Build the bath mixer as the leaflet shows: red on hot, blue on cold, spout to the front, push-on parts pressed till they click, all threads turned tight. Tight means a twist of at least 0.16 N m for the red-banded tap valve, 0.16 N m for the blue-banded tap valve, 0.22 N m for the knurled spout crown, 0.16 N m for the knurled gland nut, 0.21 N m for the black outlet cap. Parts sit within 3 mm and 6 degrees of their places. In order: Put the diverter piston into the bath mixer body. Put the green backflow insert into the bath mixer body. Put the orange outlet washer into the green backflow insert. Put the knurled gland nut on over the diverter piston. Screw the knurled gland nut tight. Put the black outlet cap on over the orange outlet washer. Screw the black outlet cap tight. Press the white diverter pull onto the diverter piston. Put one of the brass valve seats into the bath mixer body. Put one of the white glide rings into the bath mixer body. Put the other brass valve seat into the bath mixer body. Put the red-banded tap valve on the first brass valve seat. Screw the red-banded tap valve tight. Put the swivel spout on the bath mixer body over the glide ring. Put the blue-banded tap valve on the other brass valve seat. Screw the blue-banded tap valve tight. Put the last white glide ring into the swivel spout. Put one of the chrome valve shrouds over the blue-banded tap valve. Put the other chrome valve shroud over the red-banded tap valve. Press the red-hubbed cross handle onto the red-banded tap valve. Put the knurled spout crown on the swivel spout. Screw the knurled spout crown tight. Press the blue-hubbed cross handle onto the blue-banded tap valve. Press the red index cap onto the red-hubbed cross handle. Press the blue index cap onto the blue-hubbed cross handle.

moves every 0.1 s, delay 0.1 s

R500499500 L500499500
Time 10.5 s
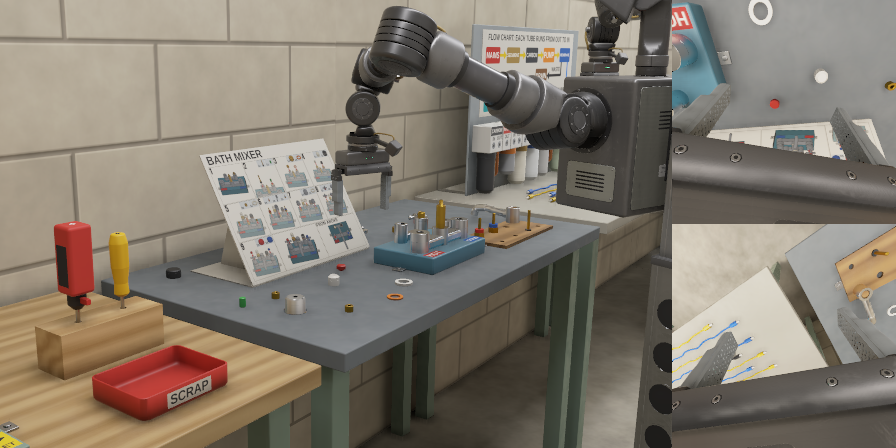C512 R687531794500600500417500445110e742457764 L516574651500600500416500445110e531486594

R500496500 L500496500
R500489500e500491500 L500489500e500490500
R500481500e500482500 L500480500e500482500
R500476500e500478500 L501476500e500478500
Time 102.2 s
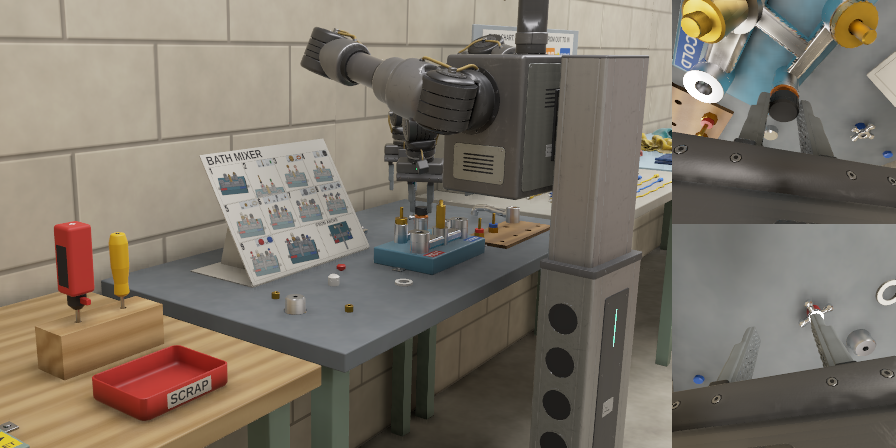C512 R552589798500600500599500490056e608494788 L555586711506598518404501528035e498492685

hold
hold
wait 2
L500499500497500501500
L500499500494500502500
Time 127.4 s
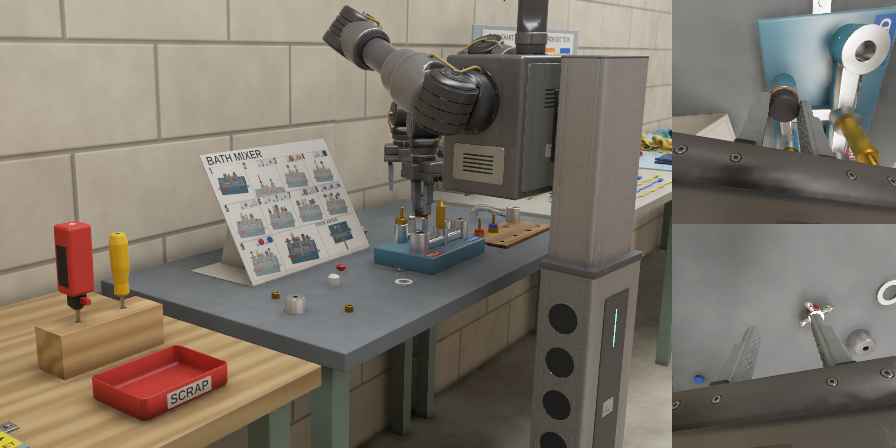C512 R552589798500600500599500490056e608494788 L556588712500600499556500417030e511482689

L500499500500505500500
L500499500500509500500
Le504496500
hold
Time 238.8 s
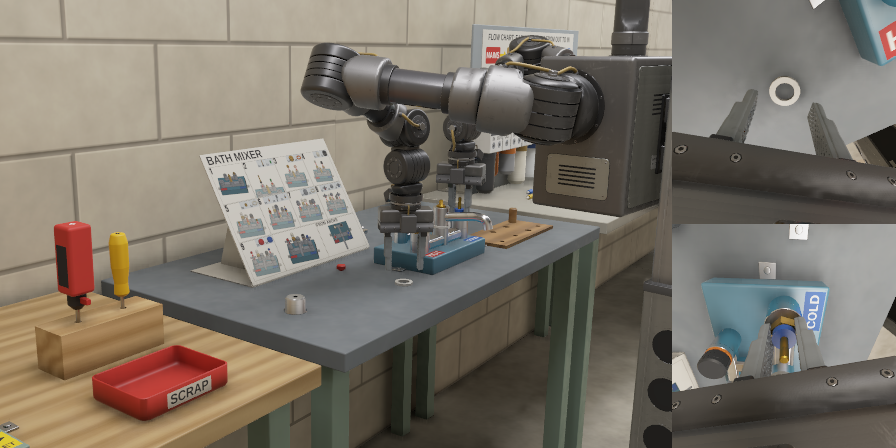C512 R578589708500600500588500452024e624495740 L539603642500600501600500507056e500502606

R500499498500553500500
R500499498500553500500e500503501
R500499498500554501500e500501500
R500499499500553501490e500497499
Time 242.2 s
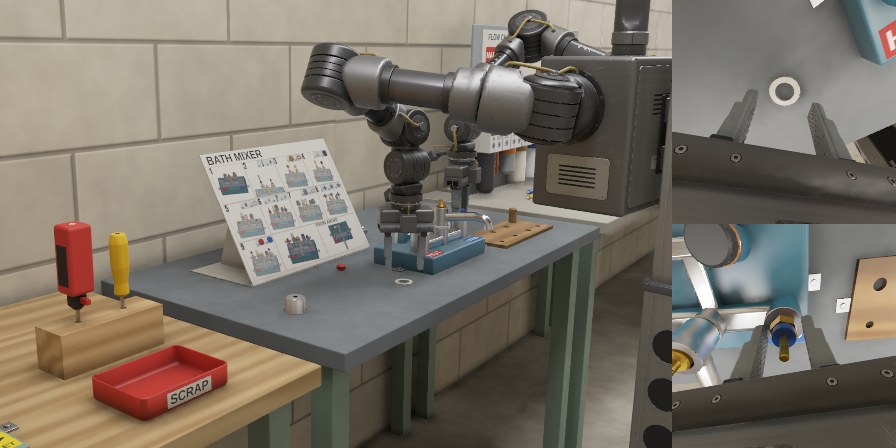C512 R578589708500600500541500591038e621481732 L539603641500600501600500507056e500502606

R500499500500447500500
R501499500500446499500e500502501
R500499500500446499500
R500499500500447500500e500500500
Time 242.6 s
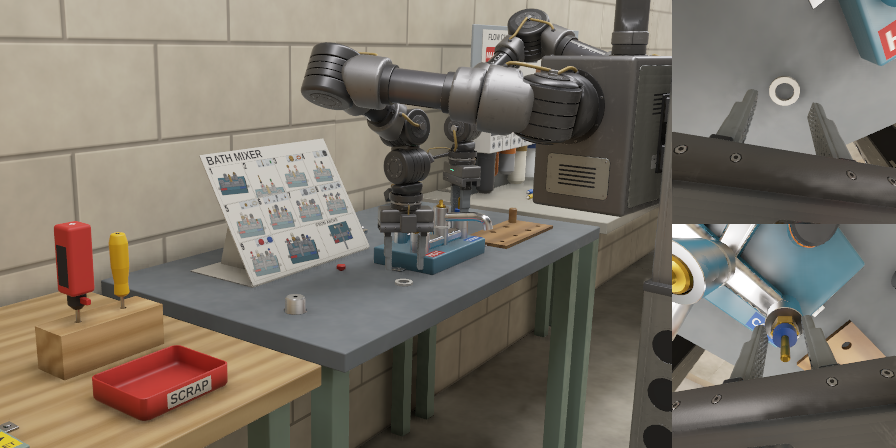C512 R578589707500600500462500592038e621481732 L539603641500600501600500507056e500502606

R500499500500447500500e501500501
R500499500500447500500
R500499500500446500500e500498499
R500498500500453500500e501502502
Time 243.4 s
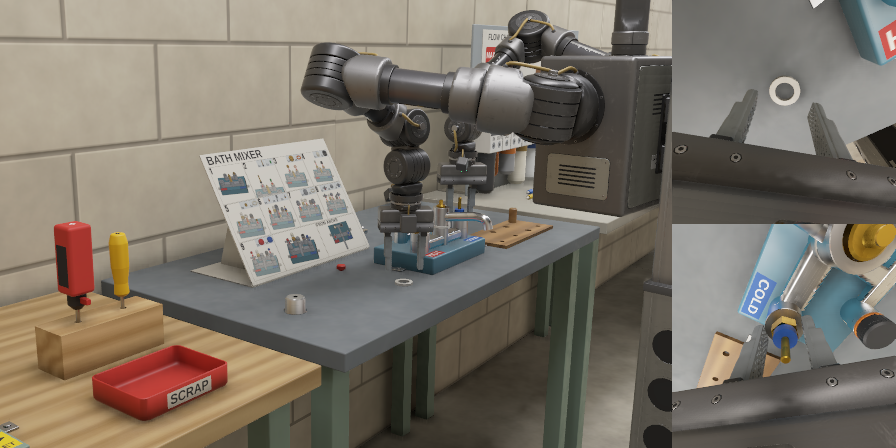C512 R578589708500600500400500493038e621481733 L539603641500600501600500507056e500502606

R500499500
hold
hold
R501499500500507500500
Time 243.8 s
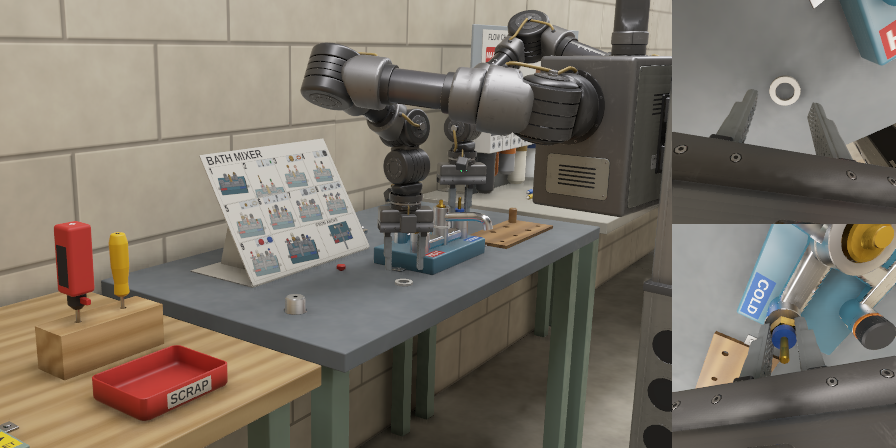C512 R578589708500600500400500493024e621481733 L539603641500600501600500507056e500502606

R501499500500527499500
R501499500500546500500
R501499500500552500500
R501499500500553500500
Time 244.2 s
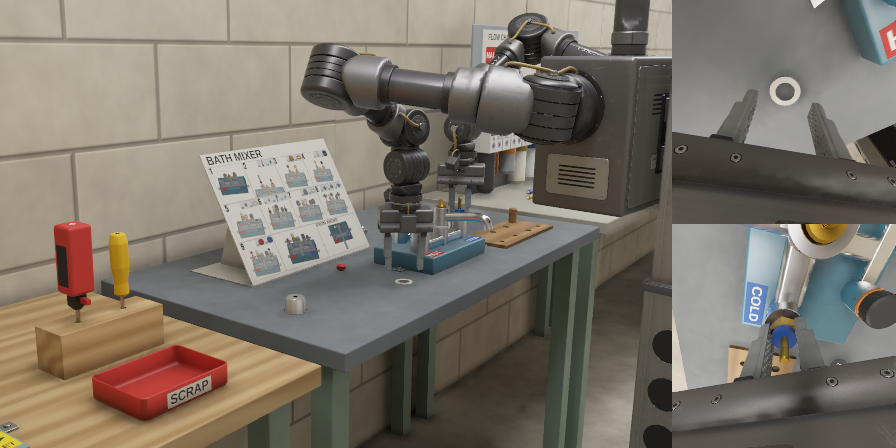C512 R578589708500600500408500539024e622485735 L539603641500600501600500507056e500502606

R501499500500554500500
R501499500500554500500e502507505
R501499500500554500500
R502499499500554500500
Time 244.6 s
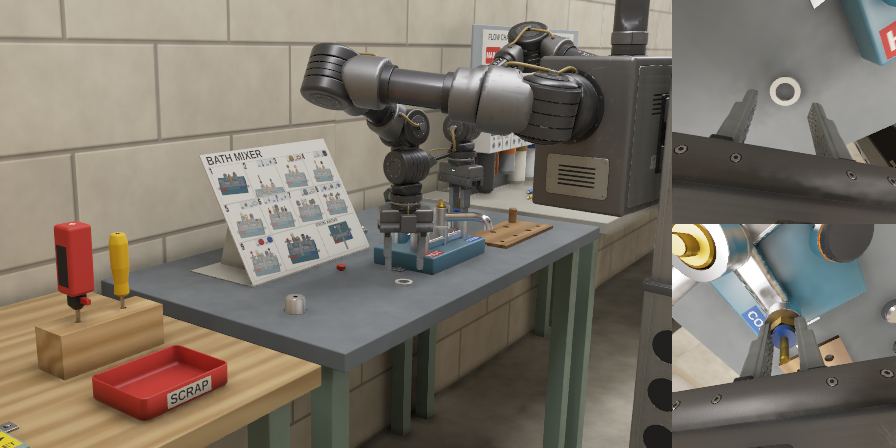C512 R578589708500600500464500593024e622489737 L539603641500600501600500507056e500502606

R502499499500554501500
R502499499500553501500e502508504
R502499499500553500500
R502499499500554500500
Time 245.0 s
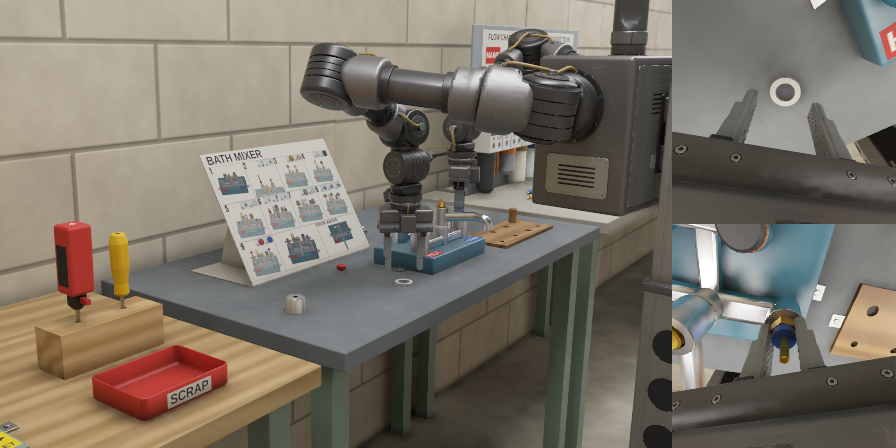C512 R578589708500600500543500590024e623492739 L539603642500600501600500507056e500502606

R502499499500553500500
R502499498500553500500e501508503
R501499498500554500500e500500500
R501499498500553500500e499496498
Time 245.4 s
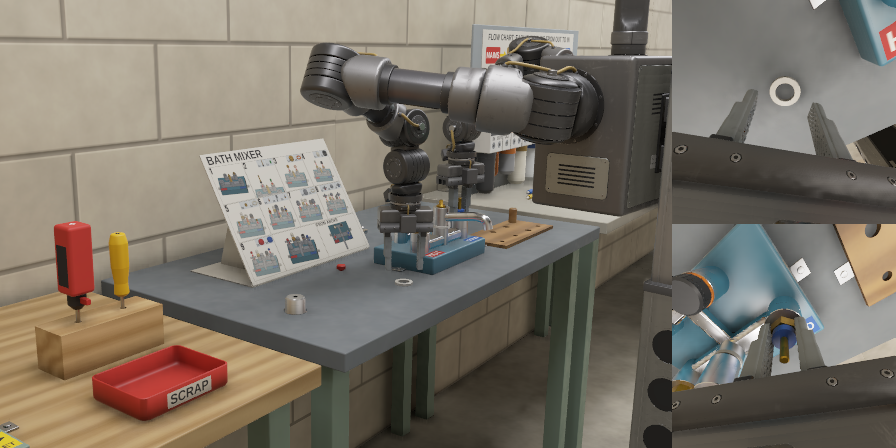C512 R578589708500600500595500531024e624495740 L539603642500600501600500507056e500502606

R501499498500553500500
R500499500500500500500
hold
hold
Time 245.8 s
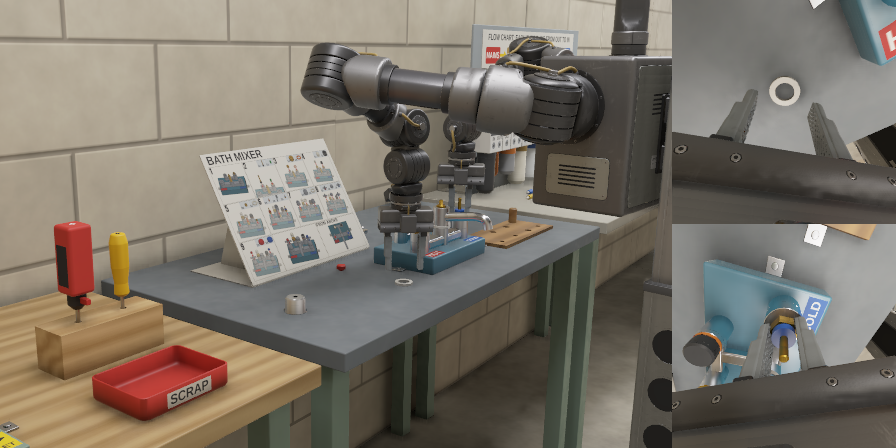C512 R578589708500600500600500501024e624495740 L539603641500600501600500507056e500502606

hold
hold
R500499500500501500500
R500499500500505500500
R500499500500508500500
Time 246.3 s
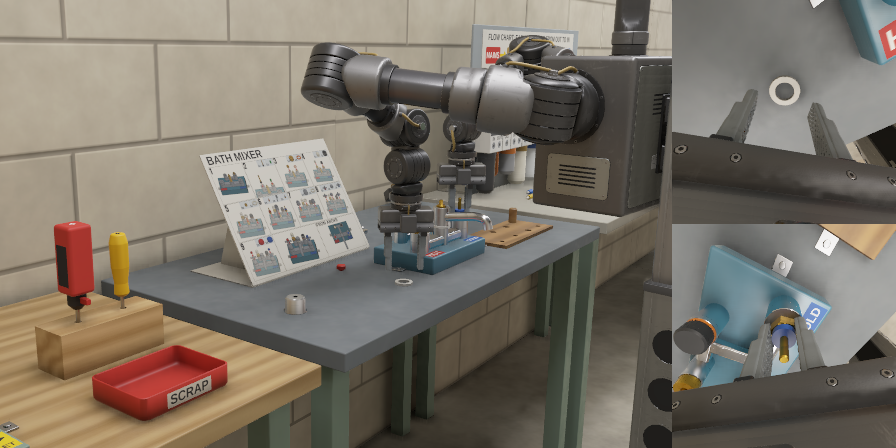C512 R578589708500600500600500502024e624495740 L539603641500600501600500507056e500502606

R500499500500507500500
hold
hold
R500499500500501500514 L500510501
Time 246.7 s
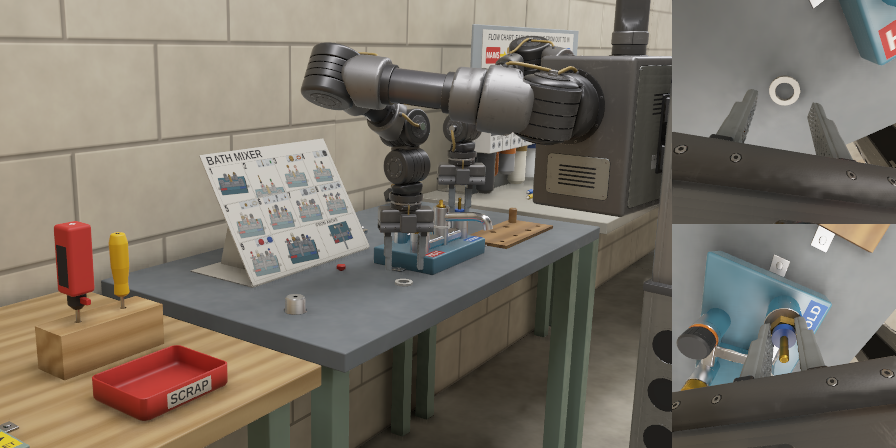C512 R578589708500600500600500495024e624495740 L539603641500600501600500507056e500502606

L500520503
L501519502
L500513501
hold
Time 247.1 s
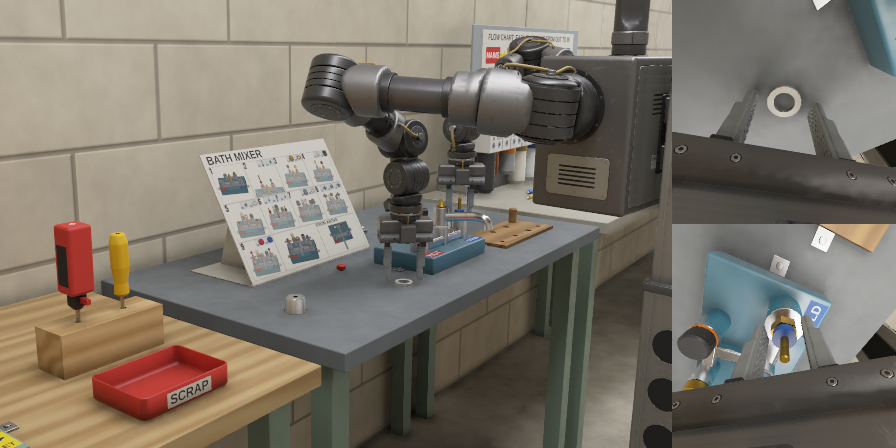C512 R578589708500600500600500494038e624495740 L539610642500600501600500507056e500507607

hold
L500499500
L500500500500500500473
hold
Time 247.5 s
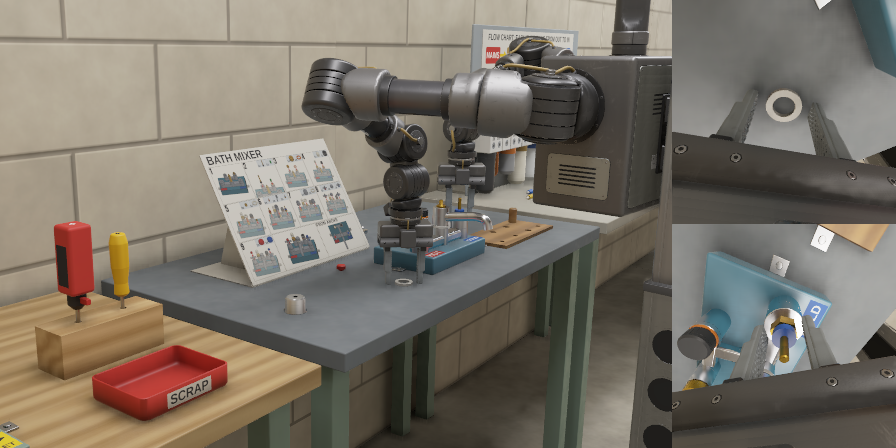C512 R578589708500600500600500494038e624495740 L539611642500600501600500507056e500509607

hold
hold
hold
hold
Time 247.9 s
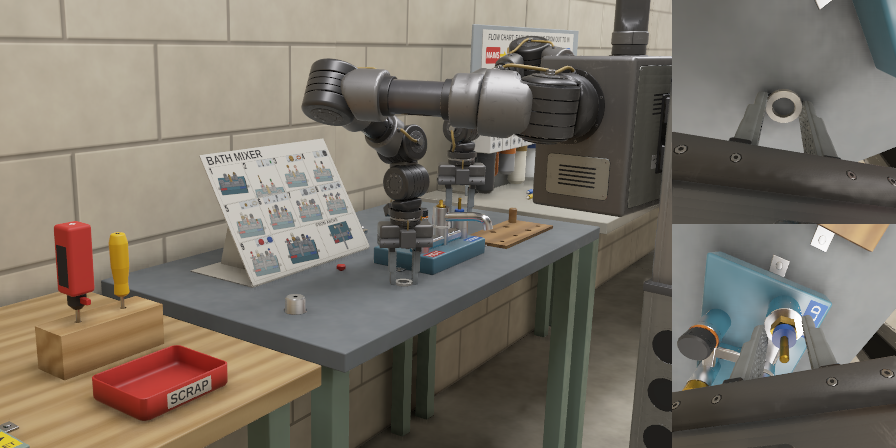C512 R578589708500600500600500494038e624495740 L539611642500600501600500507036e500509608

L500499500500500500493
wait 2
R500485500 L502489500500499500500
R500472501500500500519 L505478502500498500500
R501465506e509471498 L513468507500496500500
R501466514e513465497 L521463512500494500500
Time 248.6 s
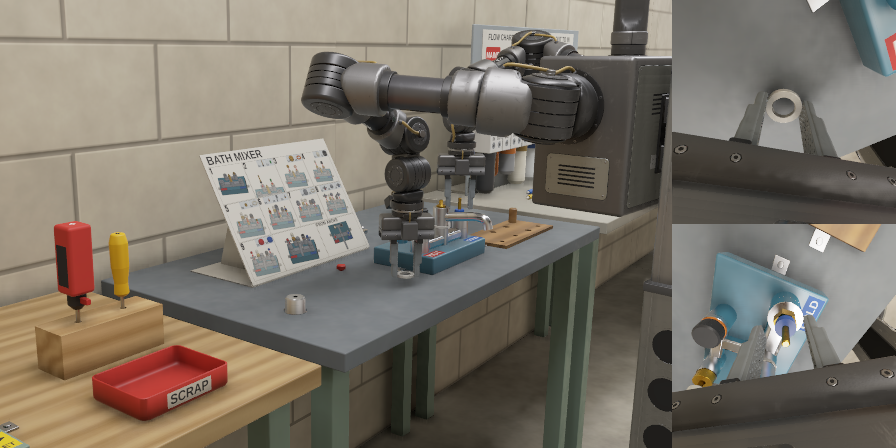C512 R578582708500600500600500494049e625491740 L540606643500600501600500509036e501506608

R500479532500501500500e516477503 L526463517500494500500
R500495548 L529466522499494500500
R499506555500501500500 L528468527499493500500e523471531
R500510556500501500500 L527469530500493500500e524472528
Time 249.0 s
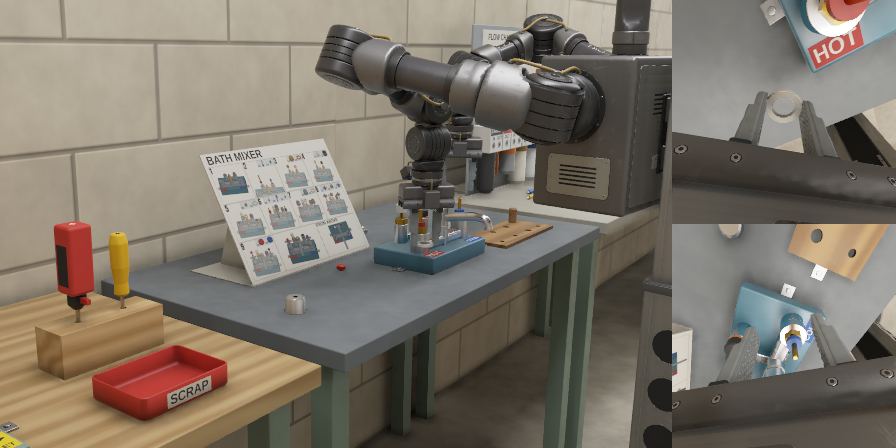C512 R578576727500600500600500492057e633483743 L553589652499600501598500520036e510490621

R500512554 L524470533500494499500e525475525
R500513552501501500500 L521471535500494499500e524479523
R499516552 L516473539500493500500
R499519551500501500500 L511476542500493500500
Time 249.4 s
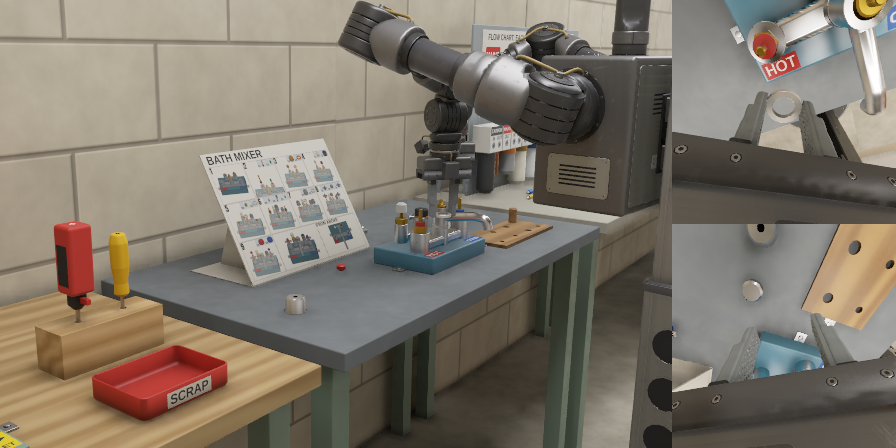C512 R579581747500600500600500491057e635487745 L562578665500600501596500528036e518482629

R499524550500502500500 L507478545501493500500
R499526544 L503481544501494500500
R499526528e495527502 L499489538500495500500
R499523513 L497497529500496500500
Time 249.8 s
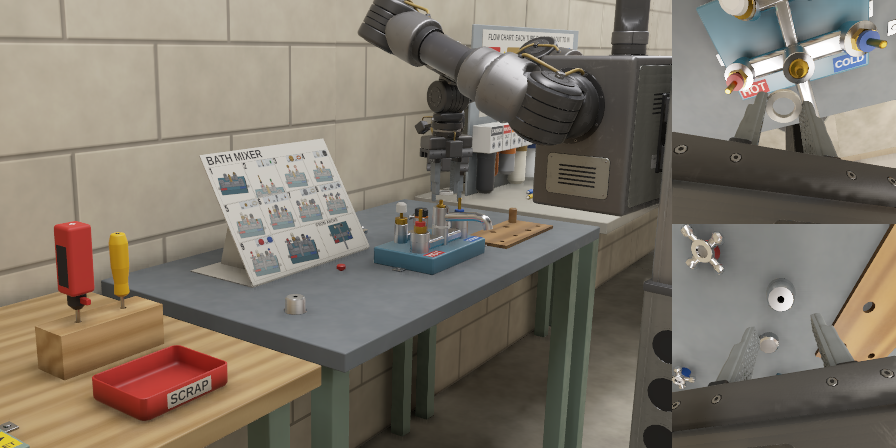C512 R579592767500600499599499489057e633497746 L565569684500600501593500538036e528478637

R500514504 L498505516
L499509505501499500500
L499507499
hold
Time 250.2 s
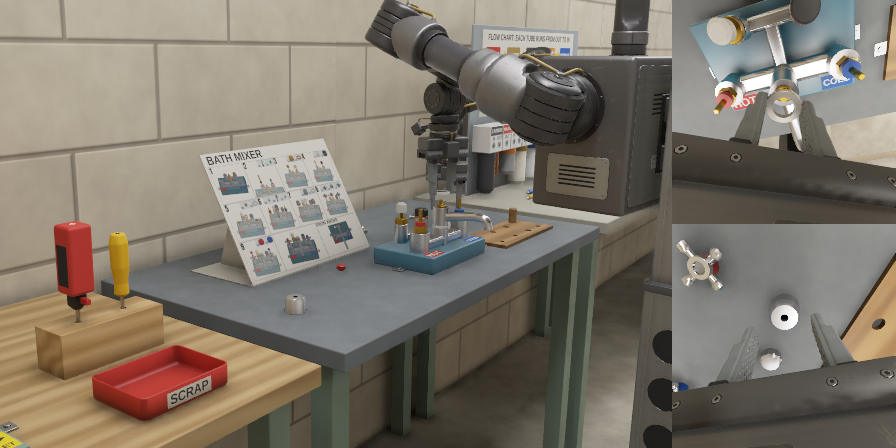C512 R579597769500600500599500490057e631503747 L564572690500600501591500541036e532480642

hold
hold
hold
hold
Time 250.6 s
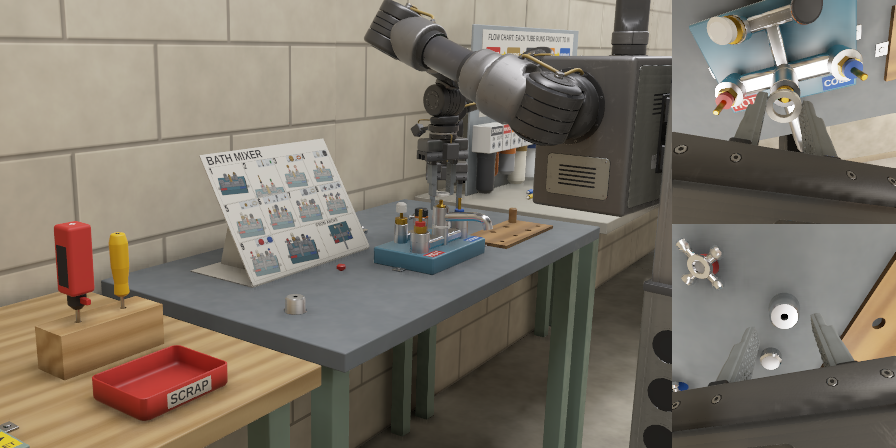C512 R579597769500600500599500489057e631503747 L564572690500600501591500541036e531481642

L500499500
L501501501
L501502502
L500503501
L500504500
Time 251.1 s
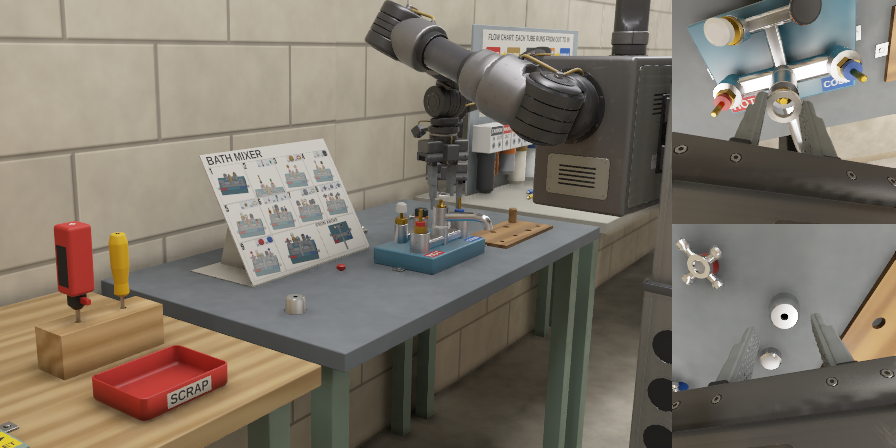C512 R579597769500600500599500489057e631503747 L564573691500600501591500541036e532481642

L500505500
L500505500
L500504500
L500504500
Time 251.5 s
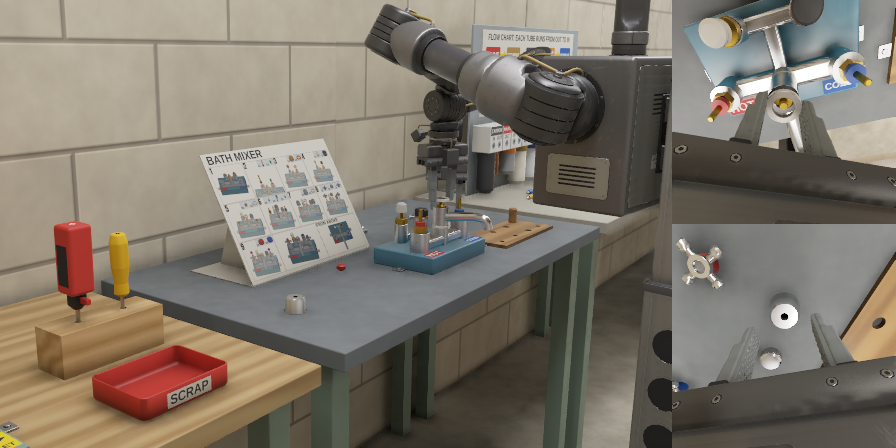C512 R579597769500600500599500489057e631503747 L564576691500600501591500541036e532483643

L500504500
L500504500
L500503500
L500503500
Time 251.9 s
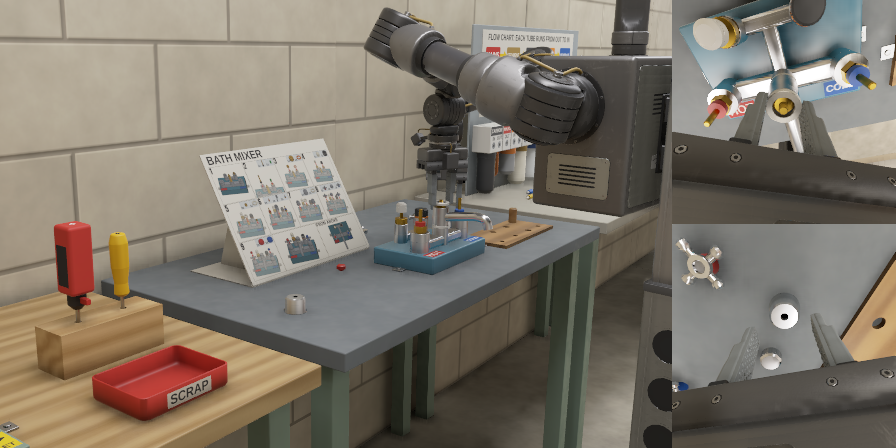C512 R579597769500600500599500489057e631503747 L564578691500600501591500541036e531485644

L500502500
L500501499
hold
hold
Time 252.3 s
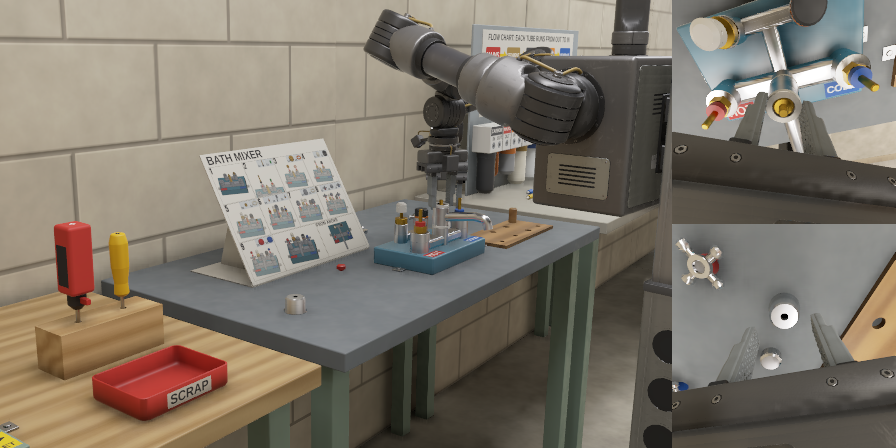C512 R579597769500600500599500489057e631503747 L564579691500600501591500541036e531485644

hold
R500510500 L500499500500500500516
R500521500
R500526500
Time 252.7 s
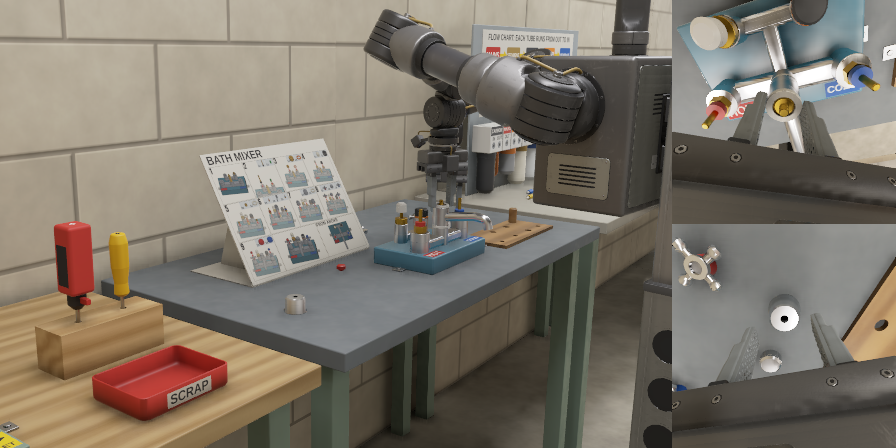C512 R579602769500600500599500490057e631506746 L564579690500600501591500541051e531485644

R500523500
R500515500
R500507499
hold
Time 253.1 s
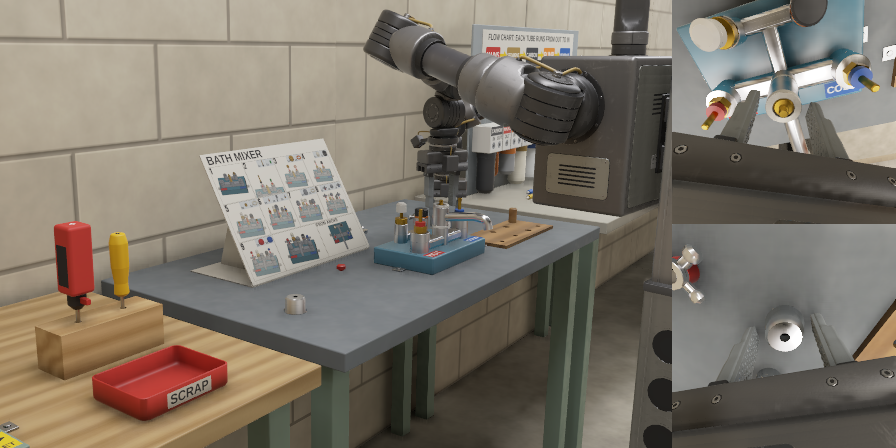C512 R579609769500600500599500489057e630511746 L564579691500600501591500541052e531485644

hold
R500499500500500500473
hold
hold
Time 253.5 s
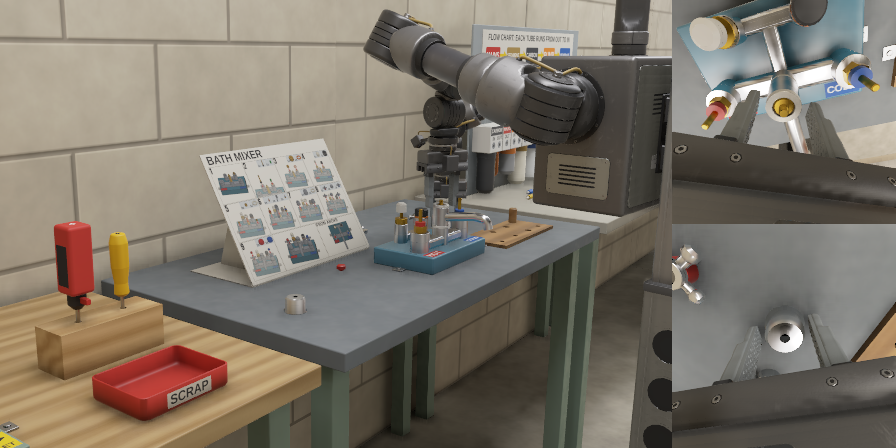C512 R579609769500600500599500489045e630512746 L564579691500600501591500541052e531485644

hold
hold
hold
R500489498 L500489500
R501478495 L498479497500500500505
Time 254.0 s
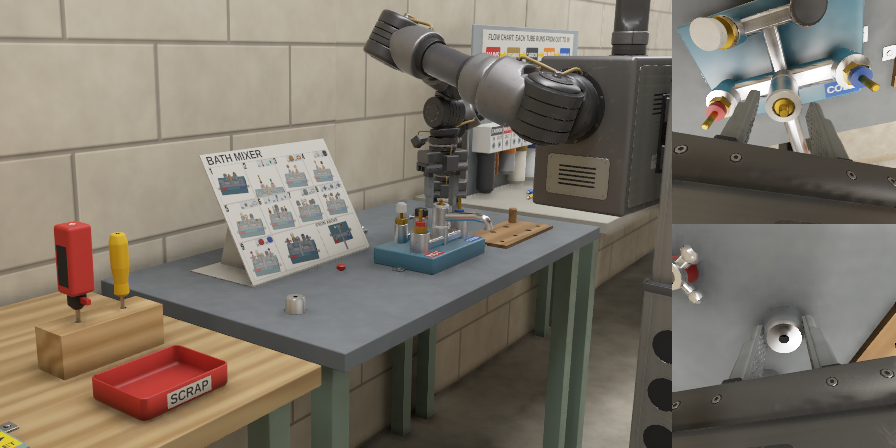C512 R579608769500600500599500490039e630511746 L564578691500600501591500541052e531484643

R501468486 L487478484500499500500
R501463475 L476484470500497500500e477485470
R499462466 L468491463500496500500
R499465462 L466497461500497500500
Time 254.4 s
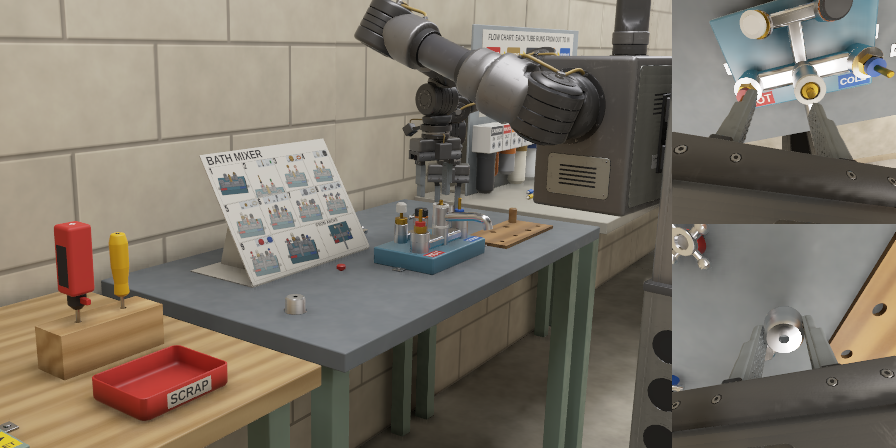C512 R579594759500600500599500489039e634500748 L555571680500600501590500544057e523479632

R500469459 L465500461500497500500
R501472458e502478496 L466502461499496500500
R501473456 L466504461499496500500
R501475455 L467506462500497500500
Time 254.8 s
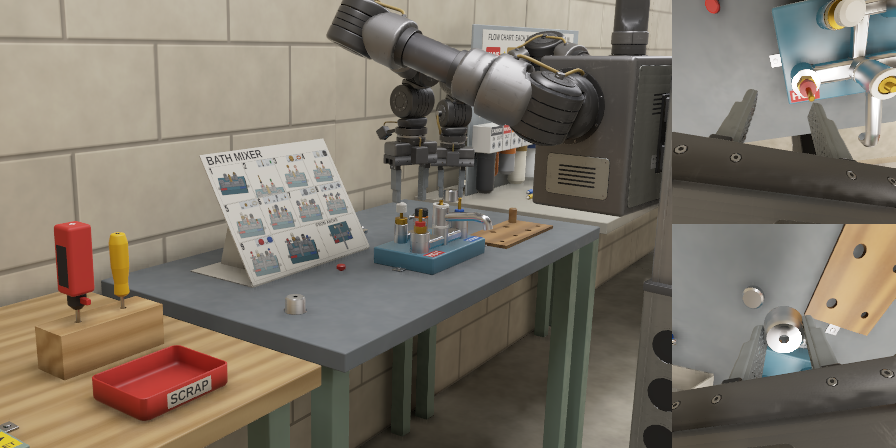C512 R578583744500600500599500489039e636492747 L541572666500600501588500548057e513479619

R500477454500500500500e494479489 L467509463500497500500e481506459
R500478454e491474485 L470511465499497500500
R501479453e489478484 L477512473500497500500
R501482453e488486486 L486513483500498500500
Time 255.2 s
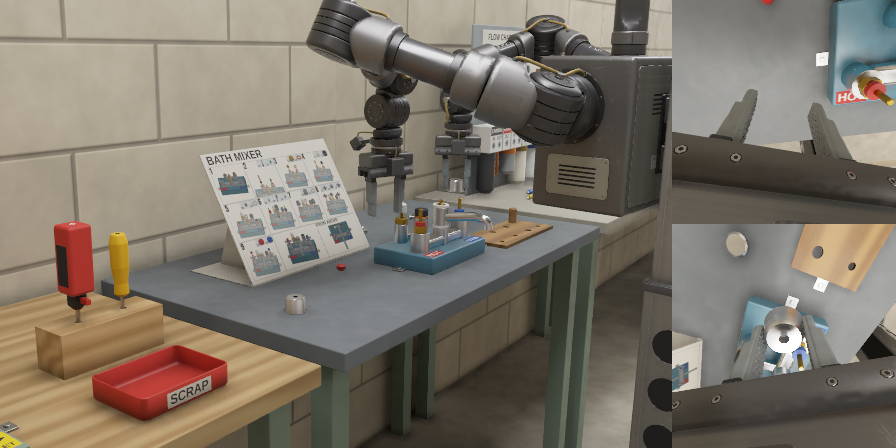C512 R578572721500600501599500489039e632481741 L527577650500600501585499552057e502483598

R501490460e488493488 L493508492
R500498471e489498491
R500506484 L500499501
R500510495
